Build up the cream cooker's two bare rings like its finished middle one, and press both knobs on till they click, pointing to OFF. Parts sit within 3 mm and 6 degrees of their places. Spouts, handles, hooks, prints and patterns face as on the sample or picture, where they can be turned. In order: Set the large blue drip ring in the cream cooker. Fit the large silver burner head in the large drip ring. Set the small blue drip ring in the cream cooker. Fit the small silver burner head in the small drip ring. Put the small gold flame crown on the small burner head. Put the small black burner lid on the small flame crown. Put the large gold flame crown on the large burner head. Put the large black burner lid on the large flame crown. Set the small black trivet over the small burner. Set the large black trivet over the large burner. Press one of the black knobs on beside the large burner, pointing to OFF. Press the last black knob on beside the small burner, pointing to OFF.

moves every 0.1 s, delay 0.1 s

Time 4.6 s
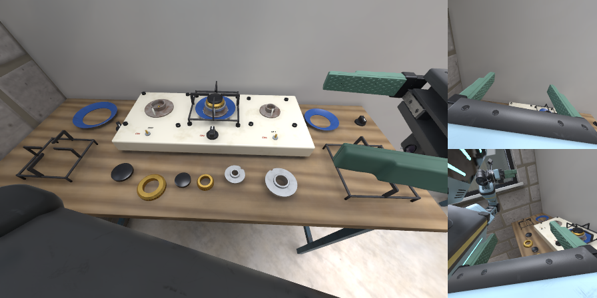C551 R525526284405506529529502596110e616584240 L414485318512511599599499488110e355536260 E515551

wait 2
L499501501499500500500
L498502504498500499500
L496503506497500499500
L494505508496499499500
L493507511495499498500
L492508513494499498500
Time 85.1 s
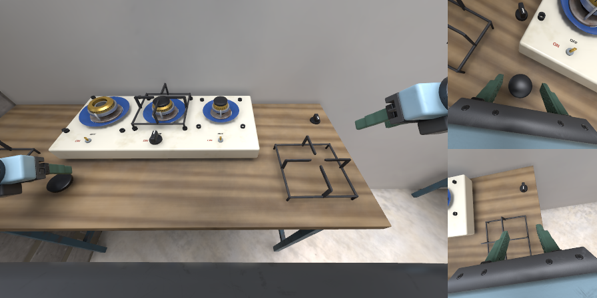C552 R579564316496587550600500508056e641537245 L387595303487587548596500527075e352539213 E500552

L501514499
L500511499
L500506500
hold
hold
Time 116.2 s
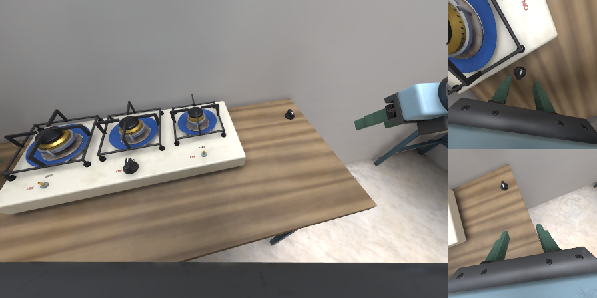C552 R579564317496587550600500508056e641537245 L353587301501600500447500415044e353540225 E500552

L499510499
L500503500500501500500
hold
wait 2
L500504501500501500500
L499509501500502499500
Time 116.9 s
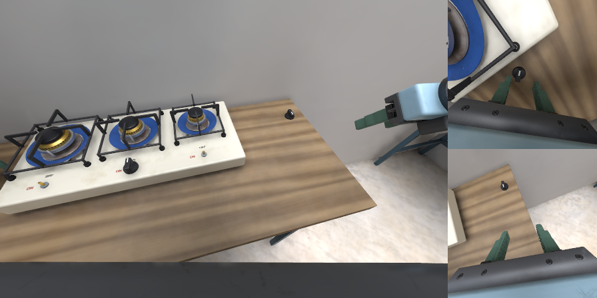C552 R579564317496587550600500508056e641537245 L353591301500600500444500417044e353540225 E500552

L499517501
L500522500
L501520500
L500514500
L500508500
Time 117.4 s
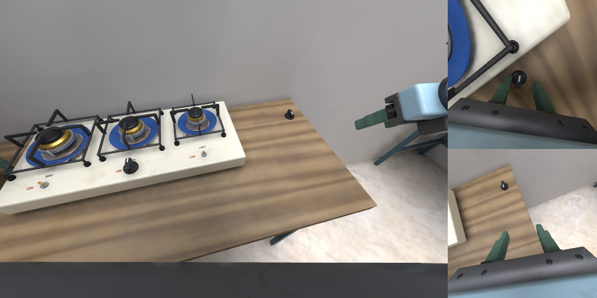C552 R579564317496587550600500508056e641537245 L353600302500600500442500418044e353541225 E500552

hold
hold
hold
L500499500500500500460
L500500500500500500460
L500500500500500500460
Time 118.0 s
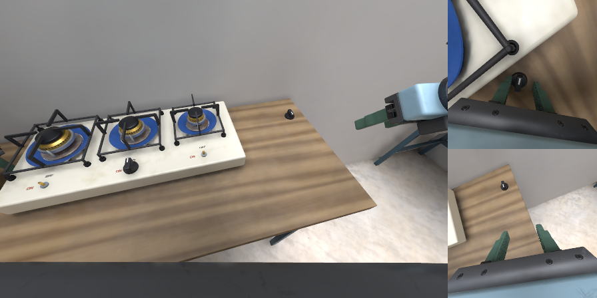C552 R579564317496587550600500508056e641537245 L353601302500600500442500418029e353541225 E500552

L500500500500500500471
hold
hold
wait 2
L500490500
L500479500
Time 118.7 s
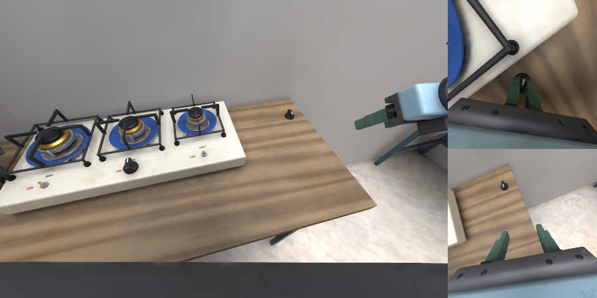C552 R579564317496587550600500508056e641537245 L353601302500600500442500418012e353541225 E500552

L501472500500498500500
L502471499500495500500
L504476499500490500500
L506482498500486501500
L507485498500483501500
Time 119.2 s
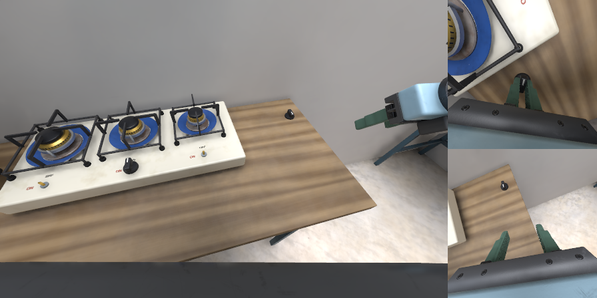C552 R579564317496587550600500508056e641537245 L354587301500600500452500412012e353540225 E500552

L508486497500482500500
L508486497500482500500
L508486497500481500500
L508486497500481500500
L508487497500482500500
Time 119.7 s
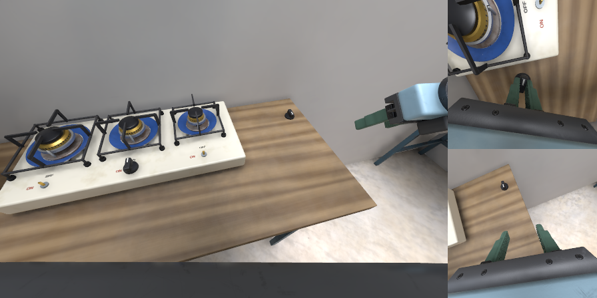C552 R579564317496587550600500508056e641537245 L358579300500600500484500401012e353539225 E500552

L508489498500482500500
L508492498500481500500
L508496497500481500500
L508499497500482500500
L508500497500482500500
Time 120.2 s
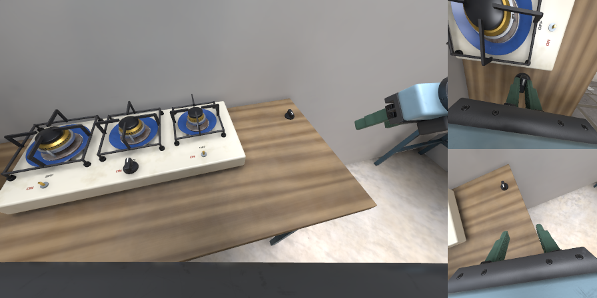C552 R579564317496587550600500508056e641537245 L363575298500600500522500403012e353539224 E500552

L507500497500481500500
L508500497500481500500
L508500497500482500500
L508500497500482500500
L508500497500482500500
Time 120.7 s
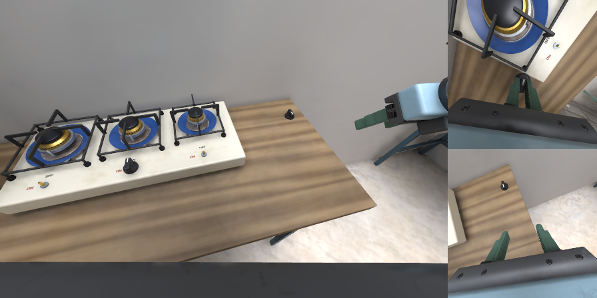C552 R579564317496587550600500508056e641537245 L367575297500600500551500414012e353539224 E500552

L508500497501481500500
L507500497501481500500
L507500497500481500500
L508500497500482500500
L509500497500482500500
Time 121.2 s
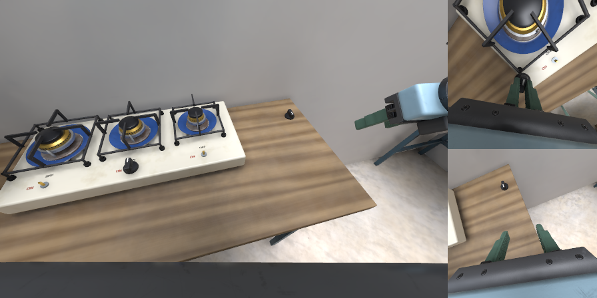C552 R579564317496587550600500508056e641537245 L371575295500600500578500438012e353538223 E500552

L508500497500482500500
L508500497500482500500
L508500497500481500500
L508500497500481500500
L508500498500482500500
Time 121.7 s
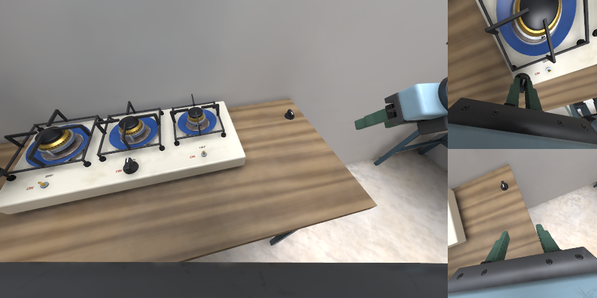C552 R579564317496587550600500508056e641537245 L376575293500600500595500468012e353538222 E500552

L508500498500482500500
L508501497500481500500
L508502497500481500500
L508503497500482500500
L507505497500484500500
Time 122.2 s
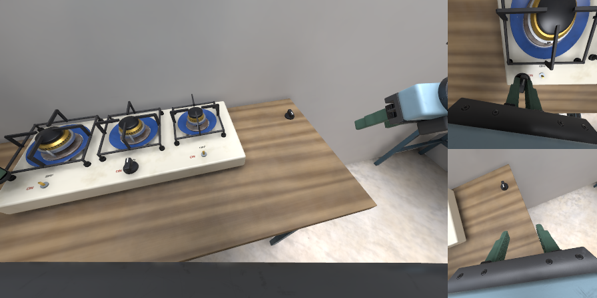C552 R579564317496587550600500508056e641537245 L380576292500600500600500503012e353538222 E500552

L506506498500486500500
L504507498500489500500
L503507499500493500500
hold
L500501500500499500500
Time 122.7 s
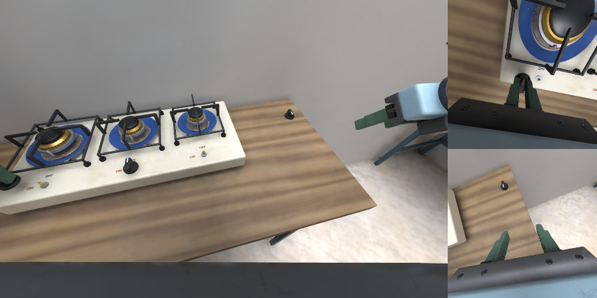C552 R579564317496587550600500508056e641537245 L383579291500600500597500524012e353538222 E500552

hold
hold
hold
L507501501
L513502503
L518503505
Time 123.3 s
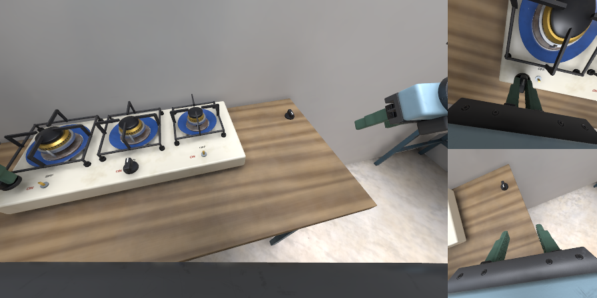C552 R579564317496587550600500508056e641537245 L384579291500600500597500524012e353539224 E500552

L520503506
L517503504
L511502502
L506504501
L502506501
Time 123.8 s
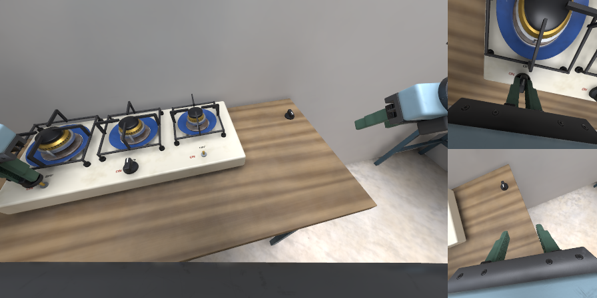C552 R579564317496587550600500508056e641537245 L392581293500600500597500524012e353541229 E500552

L500508500
L500508500
L500508500
L500508500
hold
